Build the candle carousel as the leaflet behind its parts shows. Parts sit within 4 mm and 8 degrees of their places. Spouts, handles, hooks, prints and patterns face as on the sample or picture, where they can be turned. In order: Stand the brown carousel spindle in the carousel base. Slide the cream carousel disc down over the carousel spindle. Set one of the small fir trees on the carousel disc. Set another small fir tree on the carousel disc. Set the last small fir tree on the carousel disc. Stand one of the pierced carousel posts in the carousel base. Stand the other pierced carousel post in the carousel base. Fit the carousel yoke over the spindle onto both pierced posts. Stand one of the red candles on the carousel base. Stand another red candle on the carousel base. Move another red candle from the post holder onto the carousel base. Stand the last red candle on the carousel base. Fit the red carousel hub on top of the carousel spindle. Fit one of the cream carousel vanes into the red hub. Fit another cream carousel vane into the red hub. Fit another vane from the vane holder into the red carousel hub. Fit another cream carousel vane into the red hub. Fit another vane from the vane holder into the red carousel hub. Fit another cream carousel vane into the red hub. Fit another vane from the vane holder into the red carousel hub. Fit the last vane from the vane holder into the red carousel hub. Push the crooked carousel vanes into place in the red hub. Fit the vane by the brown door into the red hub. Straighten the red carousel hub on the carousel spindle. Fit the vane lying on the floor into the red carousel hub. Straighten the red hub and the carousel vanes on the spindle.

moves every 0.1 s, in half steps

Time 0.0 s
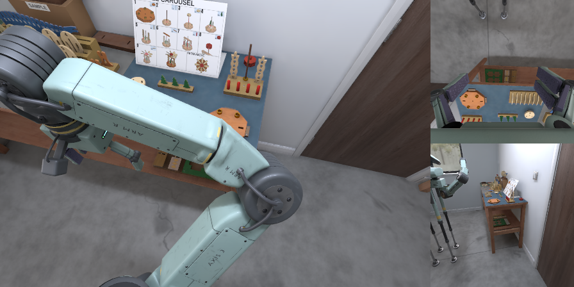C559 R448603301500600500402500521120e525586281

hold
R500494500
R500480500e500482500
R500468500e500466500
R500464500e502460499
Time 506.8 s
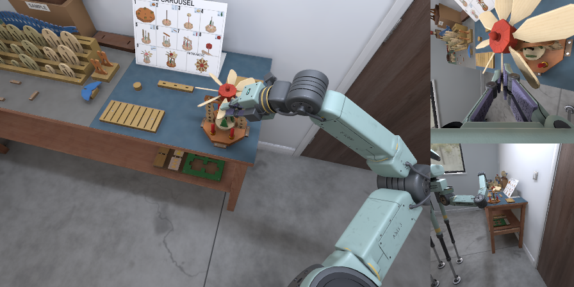C559 R513620352440568542569570484003e621624296

R502500499500498500500
hold
R500500500500498500510
R500500500500500500508
hold
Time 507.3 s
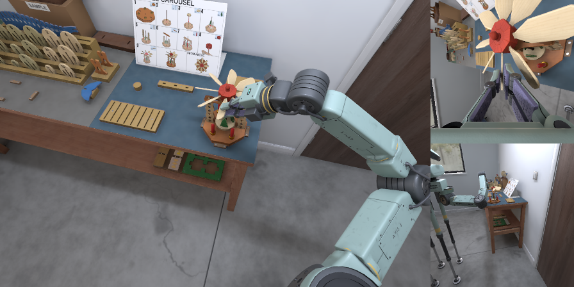C559 R513620352440568541570570485010e622625295

R500500500500500500500
hold
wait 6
R503496497
R508492491
R514484485
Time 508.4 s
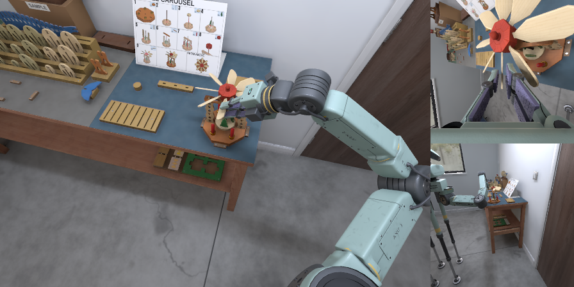C559 R514620351440568541570570485014e622625295

R517480480
R513480483
R511486488
R506492494
R503496497
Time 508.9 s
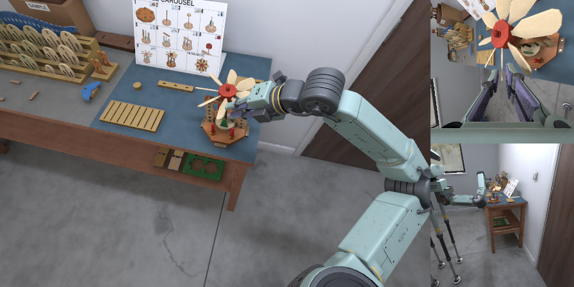C559 R517616347440568541570570485014e624623292

hold
hold
hold
R503488497
R507478496497500497509
R506474504492498488500
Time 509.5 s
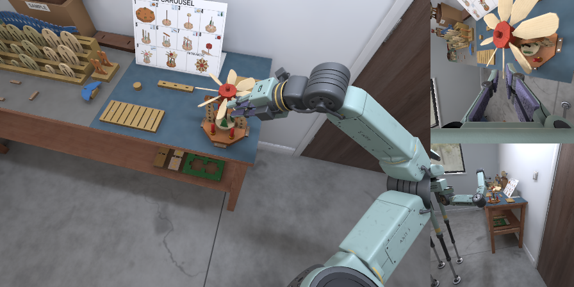C559 R518613347441570540571569484017e624621292

R499478515487496479500
R493484525483496472500e450430539
R491490532479498469500
R491492537479498467500
R491492537479496467500
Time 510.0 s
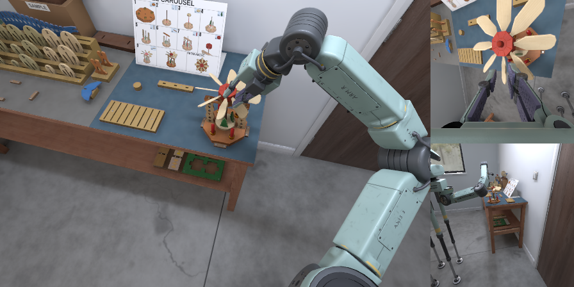C559 R517609354461589524587544477023e611603302

R492492534479496467500
R492492534481496466500
R491496537483496466500
R491498537483496466500
R495502535484498469500
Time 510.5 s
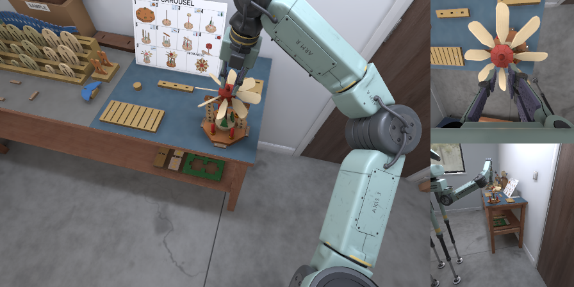C559 R514608364489599506596512476023e587589310

R496504533488498475500
R497508528492498482500
R497508524497500490500
R499506517
R499502509500500500500
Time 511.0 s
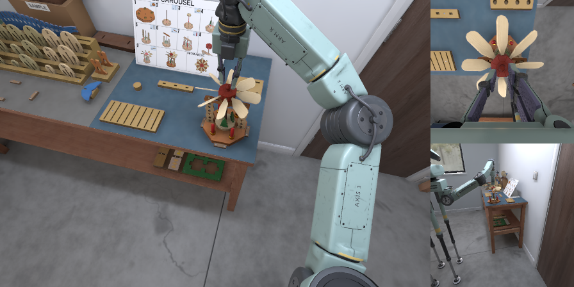C559 R514609370500600500597500476023e573586313

R499502503
hold
hold
hold
hold
R501514502
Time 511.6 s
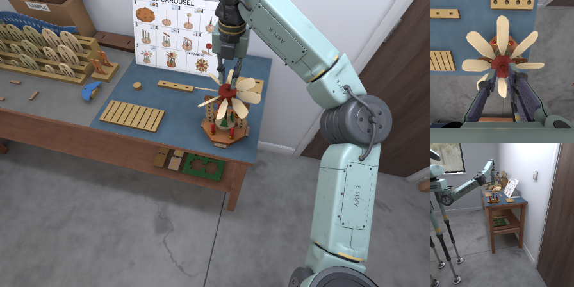C559 R514609370500600500597500476023e573586314

R501528502502502499500
R503534501
R503528501
R500518500
R500510500
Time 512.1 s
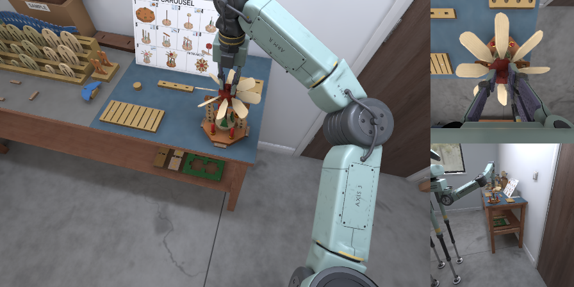C559 R514616370500600501597500475023e576589314

R500506500
R500506500
R500506500
R500506500
R502506499
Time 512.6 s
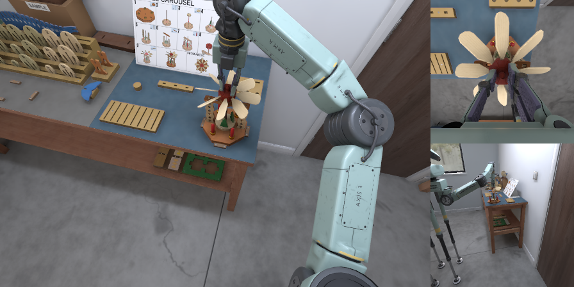C559 R514616370500600501597500475023e577590314

R501506497498498501500
R501506497
R501506497499498498500
hold
hold
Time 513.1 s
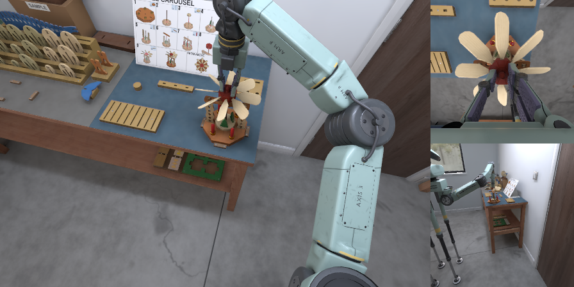C559 R514616369500600501597500476023e577590314

R501506502
R499504504
hold
R501500502
R501498502
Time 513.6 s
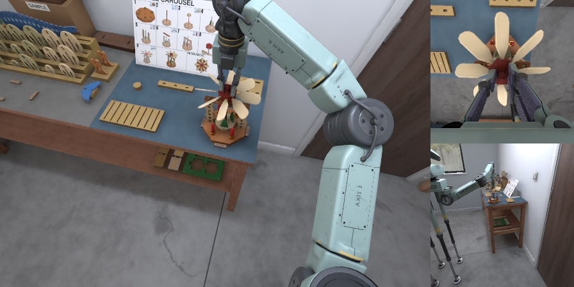C559 R514616370500600500597500477023e577590314

R500496500
R500490500
R500482500
R500474500
R499470498
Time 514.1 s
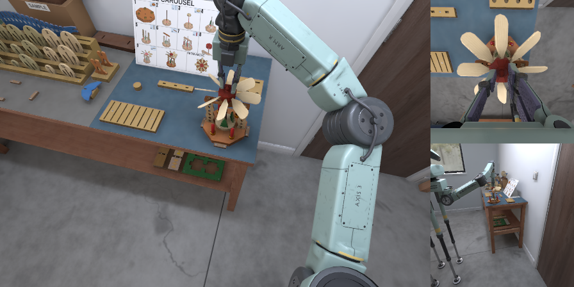C559 R514613370501600500597499476023e575588314

R500474500
R500484500
R500494500
R500498500
R500498500
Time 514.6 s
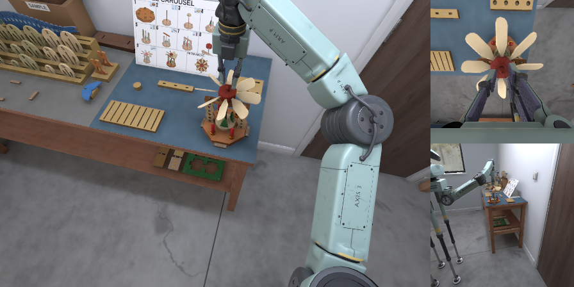C559 R514609370501600500597500476023e573586313

hold
hold
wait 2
R502494493500500500540
R503486484501500502540
R507478470508500504540
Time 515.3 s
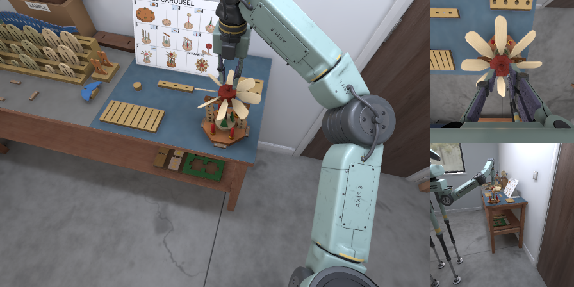C559 R514608368500600500597500477030e574585313

R514474460516500503540e555492480
R518472446523500507540e576492469
R519476435528500510539
R523478427530500509500
R521478428530500509500
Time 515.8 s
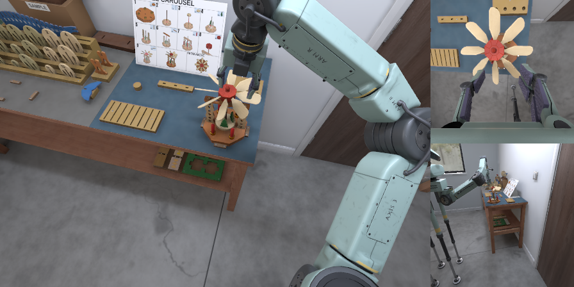C559 R519601354494597523597511478073e594583303

R518482438528500508500
R515486449521500508500
R512490465513500506500
R507494477505500503500
R503498489
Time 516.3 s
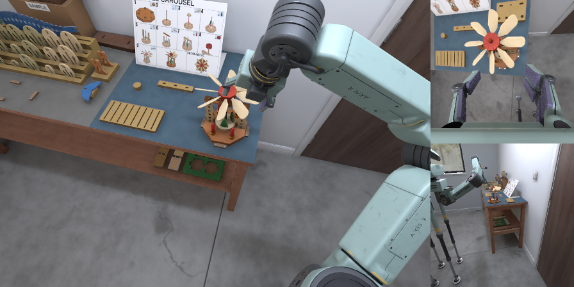C559 R523598342489591539596520480085e607583294

R500498494500500500500
hold
R502500499
hold
hold
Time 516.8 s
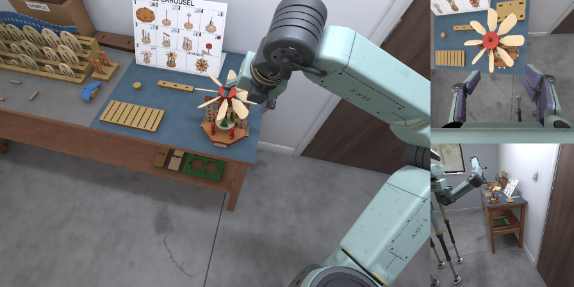C559 R523597341489591539596520480085e607583294

hold
hold
hold
hold
hold
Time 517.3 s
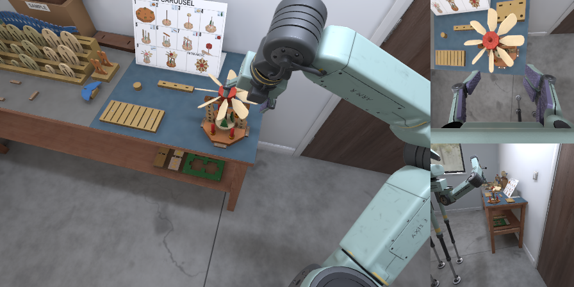C559 R523597341489591539596520480085e607583294

hold
hold
hold
hold
hold
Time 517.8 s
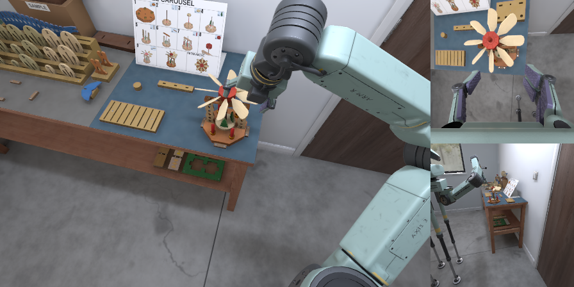C559 R523597341489591539596520480085e607583294

done
